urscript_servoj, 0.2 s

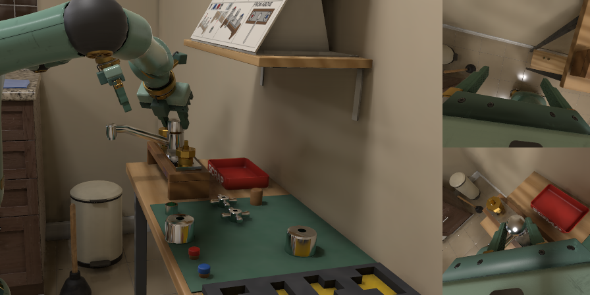R joints 123 39 -114 113 -106 40 14, 550 -52 139, 38 55 -75, 83 -56 0, 40. L joints 72 68 -48 129 112 -117 -88, 473 308 120, 34 0 -94, 0 -100 0, 110. Torso joints 231. Base. Camera 299 -1183 385, 30 92 -25, 95 -30 4
servoj([2.1547, 0.6782, -1.9821, 1.9775, -1.8495, 0.7065, 0.2380]) # right
rq_move(163) # right
servoj([1.2522, 1.1916, -0.8353, 2.2543, 1.9554, -2.0411, -1.5281]) # left
rq_move(0) # left
set_torso([0.231])
set_base([0.000, 0.000, 0.0000])

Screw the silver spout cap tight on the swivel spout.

servoj([2.1797, 0.6126, -1.9886, 2.0601, -2.2332, 0.8891, 0.7726]) # right
rq_move(186) # right
servoj([1.2516, 1.1926, -0.8346, 2.2535, 1.9553, -2.0401, -1.5300]) # left
set_base([0.000, 0.000, 0.0004])
